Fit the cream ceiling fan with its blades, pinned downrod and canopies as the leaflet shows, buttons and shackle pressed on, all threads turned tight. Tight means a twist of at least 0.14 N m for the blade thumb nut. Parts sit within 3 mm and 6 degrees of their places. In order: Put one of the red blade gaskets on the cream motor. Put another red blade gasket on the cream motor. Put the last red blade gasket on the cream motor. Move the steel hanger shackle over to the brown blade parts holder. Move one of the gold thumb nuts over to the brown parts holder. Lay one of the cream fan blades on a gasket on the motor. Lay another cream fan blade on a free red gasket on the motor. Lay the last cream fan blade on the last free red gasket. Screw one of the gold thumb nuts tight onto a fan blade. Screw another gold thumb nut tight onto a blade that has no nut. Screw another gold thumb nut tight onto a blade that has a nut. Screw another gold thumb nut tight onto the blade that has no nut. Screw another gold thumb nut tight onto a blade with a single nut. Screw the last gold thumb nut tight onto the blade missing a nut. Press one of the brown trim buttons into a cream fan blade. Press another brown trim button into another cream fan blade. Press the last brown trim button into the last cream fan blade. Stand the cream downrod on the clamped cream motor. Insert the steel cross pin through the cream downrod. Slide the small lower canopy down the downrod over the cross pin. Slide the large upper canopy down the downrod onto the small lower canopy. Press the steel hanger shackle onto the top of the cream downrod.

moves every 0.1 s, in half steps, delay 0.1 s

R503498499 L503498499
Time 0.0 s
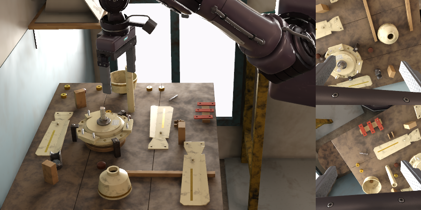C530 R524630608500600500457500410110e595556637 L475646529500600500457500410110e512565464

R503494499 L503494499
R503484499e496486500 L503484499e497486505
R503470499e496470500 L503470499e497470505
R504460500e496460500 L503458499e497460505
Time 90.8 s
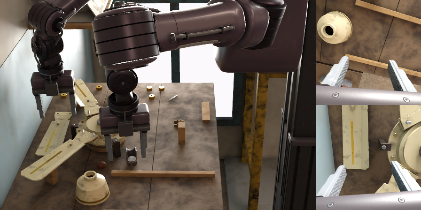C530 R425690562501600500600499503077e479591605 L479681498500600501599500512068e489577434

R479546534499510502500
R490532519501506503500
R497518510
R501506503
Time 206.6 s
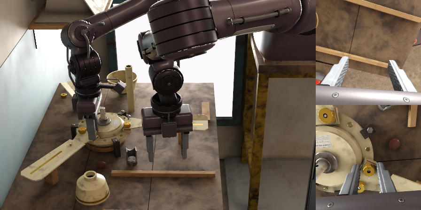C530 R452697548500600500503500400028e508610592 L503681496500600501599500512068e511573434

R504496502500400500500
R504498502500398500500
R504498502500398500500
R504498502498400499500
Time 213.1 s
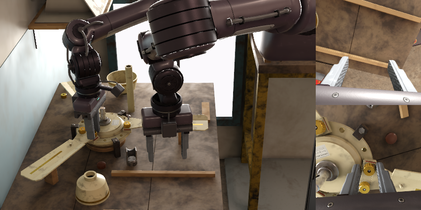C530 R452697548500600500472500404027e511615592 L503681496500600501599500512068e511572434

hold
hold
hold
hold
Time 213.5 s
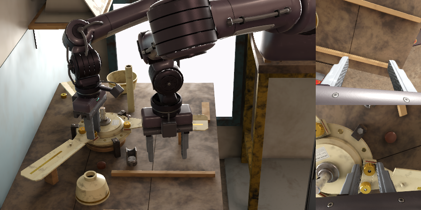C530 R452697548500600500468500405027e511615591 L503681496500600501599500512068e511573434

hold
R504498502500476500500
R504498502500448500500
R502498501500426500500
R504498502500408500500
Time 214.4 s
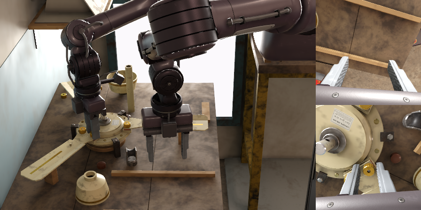C530 R452697548501600500548500412027e509612591 L503681496500600501599500512068e511573434

R504498502500400500500
R504498502499400502500
R504498502500400500500
R504498502500398500500
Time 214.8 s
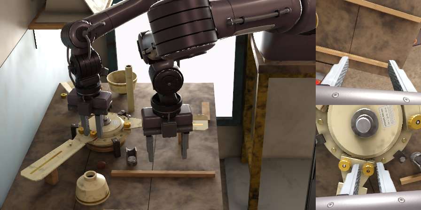C530 R452697548500600500598500482027e508608592 L503681496500600501599500512068e511573434

R504498502498398499500
R504498502498400499500
R502496501500400500500
R504498502500400500500
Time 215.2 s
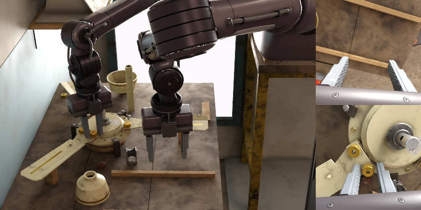C530 R452697548500600500583500556027e506605592 L503681496500600501599500512068e511573434

R504498502499400502500
R505498503500398500500
R503498504500400500500
R504498502498400499500e493478487
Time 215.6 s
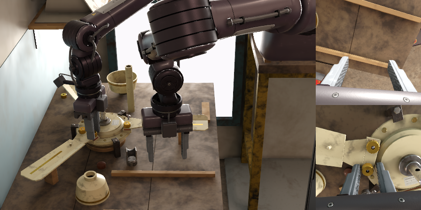C530 R452697548500600501519499598027e505601592 L503681496500600501599500512068e511573434

R504498502498398499500
R504498502500398500500
R504498502500400500500
R502496501499404502482
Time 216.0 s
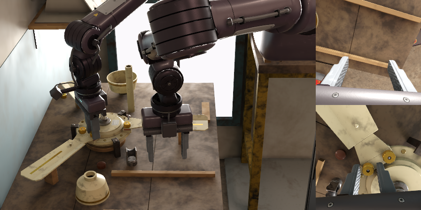C530 R452697548501600501445500583027e504596591 L503681496500600501599500512068e511572434

R504498502499420502500
R504498505500440500500
R504498502498466499500
R504498502
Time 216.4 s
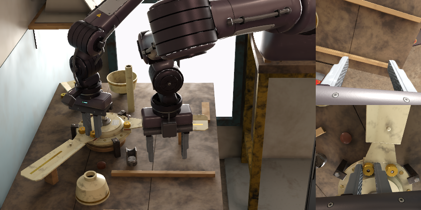C530 R452697548500600500407500536018e503592590 L503681496500600501599500512068e511572434

R504498502500500500500
hold
hold
hold
R504498502500526500500
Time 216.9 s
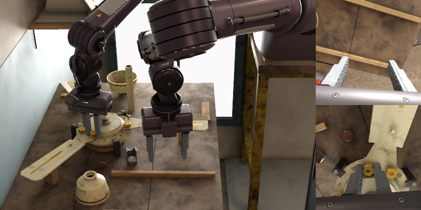C530 R452697548500600500405500531018e503592590 L503681496500600501599500512068e511572434

R504498502500554500500
R504498502500576500500
R504498502500594500500
R504498502500604500500
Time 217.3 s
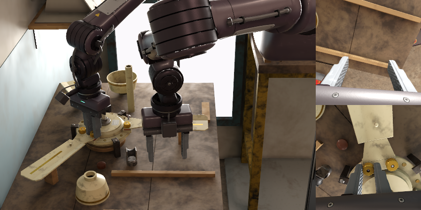C530 R452697548500600500429500570018e503595591 L503681496500600501599500512068e511572434

R504498502500606500500
R504498502500604500500
R503498504500604500500
R503498504500604500500
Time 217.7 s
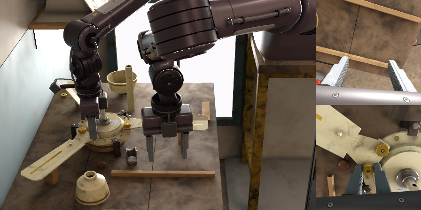C530 R452697548500600500502500600018e505600592 L503681496500600501599500512068e511572434

R503498504500604500500
R503498504500604500500
R503498504500604500500
R503498504502606501500
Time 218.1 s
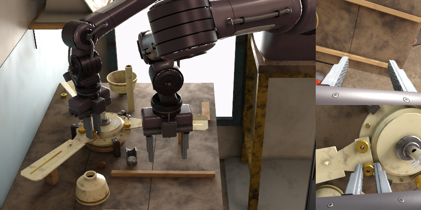C530 R452697548500600500573500568018e506604592 L503681496500600501599500512068e511572434

R503498504502606501500
R504496505500604500500
R504496505500604500500
R504496505500604500500
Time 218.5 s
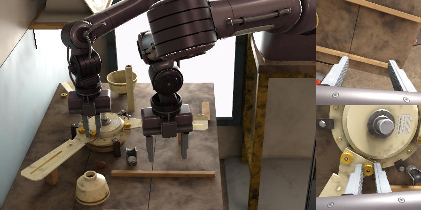C530 R452697548500600500600500494018e507608592 L502681496500600501599500512068e511572434

R504496505500604500500
R504496505500604500500
R504496505500604500500e501504489
R504496505500606500500
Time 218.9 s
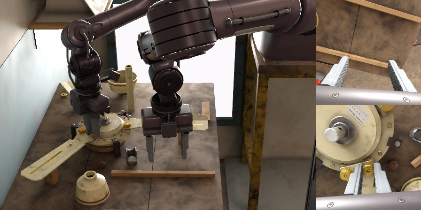C530 R452697548500600500572500431018e509612592 L503681496500600501599500512068e511572434

R505496503500604500500
R505496503500604500500
R505496503500602500510
R505496503500584500500
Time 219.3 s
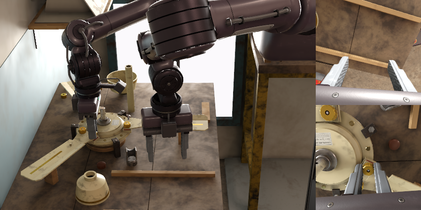C530 R452697548500600500490500401018e510614592 L502681496500600501599500512068e511572434

R505496503500562500500
R505496503500534500500
hold
hold
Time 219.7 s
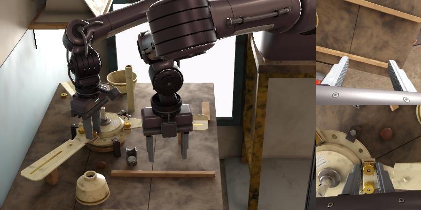C530 R452697548500600500452500412028e511616591 L503681496500600501599500512068e511572434

hold
hold
hold
hold
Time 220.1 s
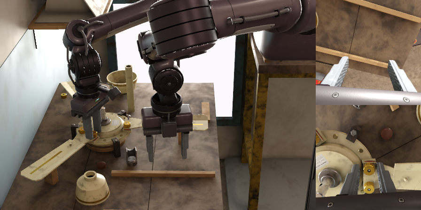C530 R452697548500600500452500412028e511616591 L503681496500600501599500512068e511572434

hold
R504498502500476500500
R504498502500450500500
R504498502500426500500
R504498502500408500500
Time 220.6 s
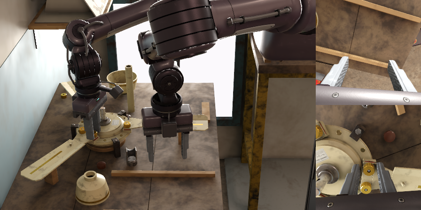C530 R452697548500600500470500405028e511615591 L503681496500600501599500512068e511572434

R504496502500400500500
R504498502500400500500
R503498504500400500500
R504498502498398499500
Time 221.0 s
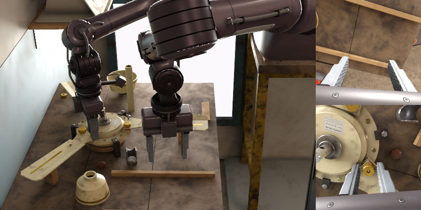C530 R452697548500600500533500406028e509613592 L503681496500600501599500512068e511572434

R504498502498398499500
R504498502500400500500
R504498502500400500500e490476493
R504496502500398500500
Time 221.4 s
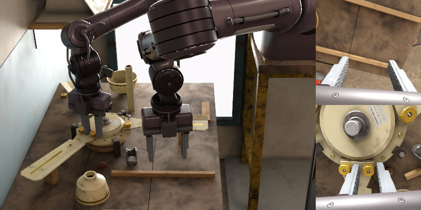C530 R452697548500600500590500456028e508610592 L503681496500600501599500512068e511572434

R504496502500400500500
R504498502500400500500
R504498502499398502500
R504498502498398499500
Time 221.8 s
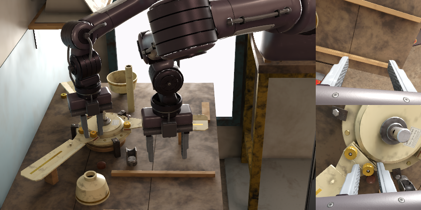C530 R452697548500600501591499541028e506605592 L503681496500600501599500512068e511572434

R504498502498400499500
R504498502500400500500
R504498502500400500500
R503496499499398502500
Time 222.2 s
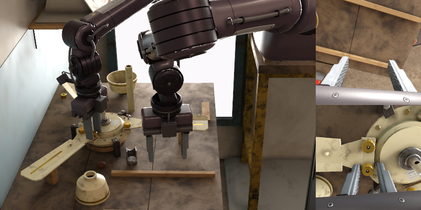C530 R452697548500600500536499593028e505602592 L503681496500600501599500512068e511572434

R504498502499398502500
R504498505500400500500
R504498502500400500500
R504498502500400500500
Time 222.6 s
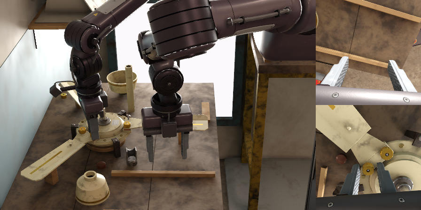C530 R452697548500600500460500592028e504598592 L503681496500600501599500512068e511572434

R504498502500400500500
R504498502498398499500
R504498502498398499500
R504498502500402500481
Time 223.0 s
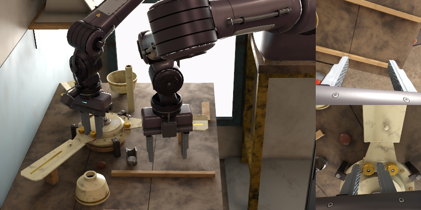C530 R452697548500600500407500537028e503593590 L503681496500600501599500512068e511572434

R503498504500420500500
R504498502500442500500
R504498502500468500500
hold
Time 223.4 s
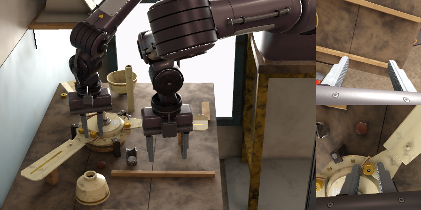C530 R452697548500600500403500476023e503588588 L503681496500600501599500512068e511572434

R505498503500498500500
hold
hold
hold
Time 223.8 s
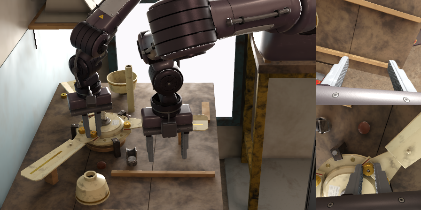C530 R452697548500600500404500471018e503588588 L503681496500600501599500512068e511572434

R505498503500526500500
R504498502500556500500
R504498502500582500500
R504498502500598500500
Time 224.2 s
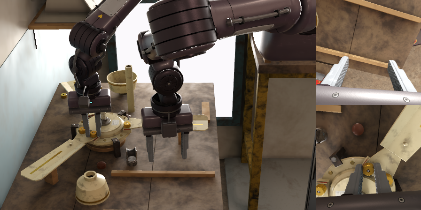C530 R452697548500600500400500499018e503590589 L503681496500600501599500512068e511572434

R504498502500606500500
R504498502499608502500
R504498502499608502500
R504498502500608500500
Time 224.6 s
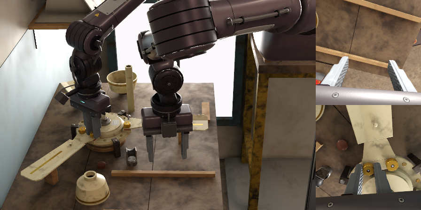C530 R452697548500600500431500572018e504595591 L503681496500600501599500512068e511572434

R504498502500608500500
R504498502500608500500
R503498504500606500500
R503498504500606500500
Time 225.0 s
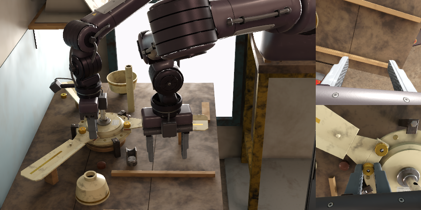C530 R452697548500600500507500600018e505600592 L503681496500600501599500512068e511572434

R503496504500608500500
R503496504502608501500
R503496504502608501500
R503496504500608500500
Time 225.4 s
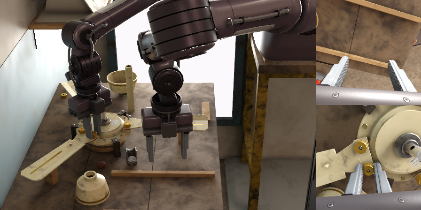C530 R452697548500600500578500563018e506605592 L503681496500600501599500512068e511572434

R503496504500608500500
R504496505500608500500
R504496505500608500500
R504496505500606500500e499504488
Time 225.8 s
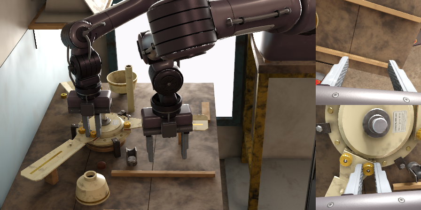C530 R452697548500600500599500484018e508609592 L503681496500600501599500512068e511572434

R504496505500606500500
R504496505500608500500
R504496505500608500500
R505496503500608500500
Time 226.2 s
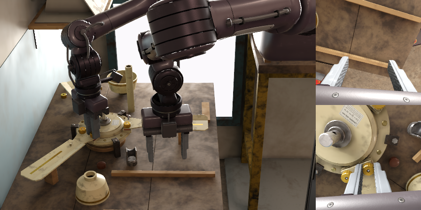C530 R452697548500600500555500417018e509611592 L503681496500600501599500512068e511572434

R505496503500608500500
R505496503500604500510
R505496503500586500500
R505496503500564500500
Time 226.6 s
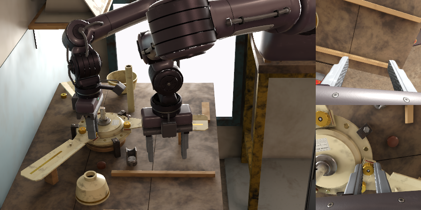C530 R452697548500600500487500401018e510615592 L502681496500600501599500512068e511572434

R505496503500534500500
R504498500500510500500
hold
R502498501500500500500
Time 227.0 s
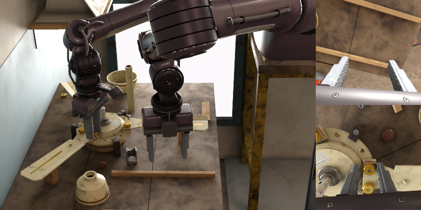C530 R452697548500600500458500409028e511616591 L503681496500600501599500512068e511572434

hold
hold
hold
R504498502500476500500
R504498502500448500500
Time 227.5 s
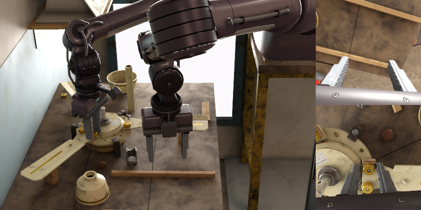C530 R452697548500600500458500409028e511616591 L503681496500600501599500512068e511572434

R504496502500426500500
R504498502500408500500
R504498502498400499500
R504498502498400499500
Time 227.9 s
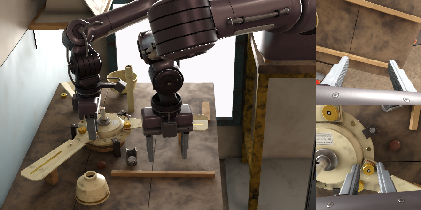C530 R452697548500600500510500401028e510614591 L503681496500600501599500512068e511572434

R503498504500400500500
R504498502500398500500
R504496502500398500500
R504498502500400500500
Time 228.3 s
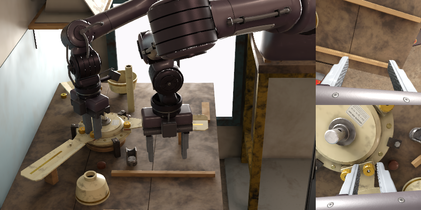C530 R452697548501600500571500429028e509611591 L503681496500600501599500512068e511572434

R504498502500400500500
R504498502500400500500e492478493
R505498503500398500500
R503496504498398499500
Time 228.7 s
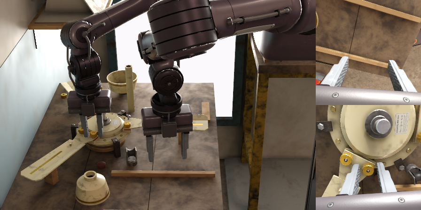C530 R452697548500600501600500499028e507607591 L503681496500600501599500512068e511572434

R504498502498400499500
R504498502499400502500
R504498502499398502500
R504498502500398500500
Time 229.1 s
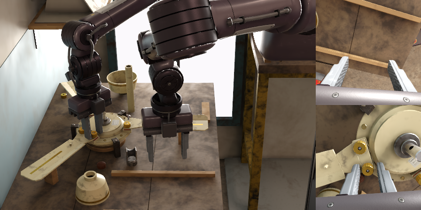C530 R452697548501600500572499570028e506604592 L503681496500600501599500512068e511572434

R504498500500400500500
R502496501500400500500
R503498504500400500500
R504498502498398499500
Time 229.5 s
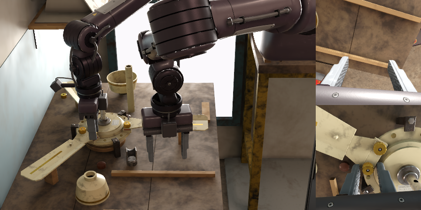C530 R452697548500600501502499600028e505600592 L503681496500600501599500512068e511572434

R504498502498398499500
R504498502500400500500
R504498502500400500500
R504498502500398500500
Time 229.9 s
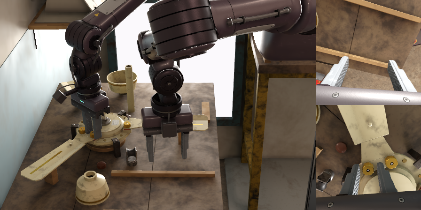C530 R452697548500600500424500565028e504595591 L503681496500600501599500512068e511572434

R504498502500398500500
R504498502500402500481
R503498504498420499500
R504498502498442499500
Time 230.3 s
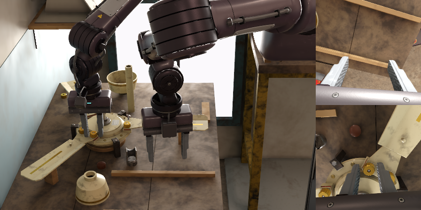C530 R452697548500600501400500502028e503590589 L503681496500600501599500512068e511572434

R504498502500468500500
hold
hold
hold
